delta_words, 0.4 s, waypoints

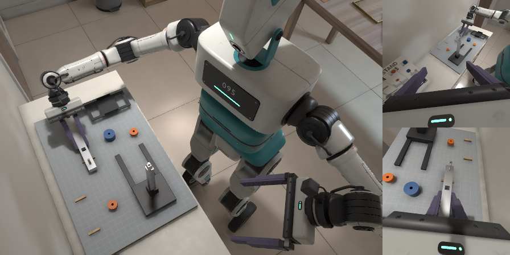R -360 1050 587, 32 78 -54, -86 0 -52, 30. L 163 716 233, -71 67 20, 23 -5 97, 128. Base. Camera 1095, 5 84 54, 100 -6 0

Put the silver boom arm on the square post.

R up 15 tipaway 0 close 12 B500500500
